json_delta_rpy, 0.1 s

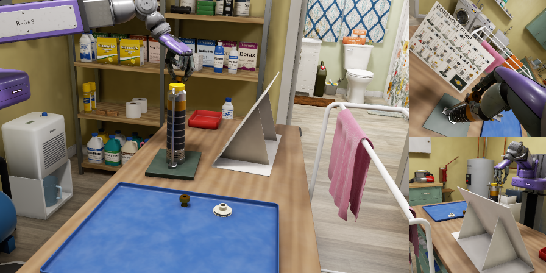R 620 267 285, -1 -1 -100, 100 -1 -1, 19, tips 15 30 121, 25 64 123, 6 64 122, -8 28 67, -17 30 58. Base. Camera 908 -838 503, -17 92 -34, 98 19 5

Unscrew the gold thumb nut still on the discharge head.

{"arm": {"position": {"x": -0.1, "y": 0.4, "z": 0.0}, "rotation": {"roll": 0.1, "pitch": -0.2, "yaw": 11.5}, "grip": 0.05}}
